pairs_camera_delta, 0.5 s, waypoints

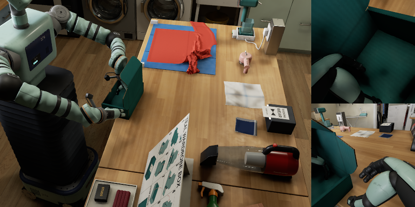R -182 38 1373, -9 0 100, 99 5 9, 41, tips 13 12 104, 18 66 105, 4 67 105. L -159 -31 1581, -34 59 73, -83 -55 5, 60, tips 13 -3 105, 18 -75 106, 4 -76 106. Base. Camera 1966, 2 -74 -67

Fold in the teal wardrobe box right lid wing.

R: position x=+65 y=+10 z=-24 rotation rx=+3.9 ry=+10.5 rz=+4.0 grip=+1 thumb thumb_x=+0 thumb_y=+0 thumb_z=+0 index index_x=+0 index_y=+0 index_z=+0 middle middle_x=+0 middle_y=+0 middle_z=+0 | L: position x=-2 y=+7 z=+11 rotation rx=+1.4 ry=-1.6 rz=+1.5 grip=+4 thumb thumb_x=+0 thumb_y=-1 thumb_z=+0 index index_x=+0 index_y=-8 index_z=-1 middle middle_x=+0 middle_y=+0 middle_z=+1 | base forward=+0 left=+0 turn_left=+0.0
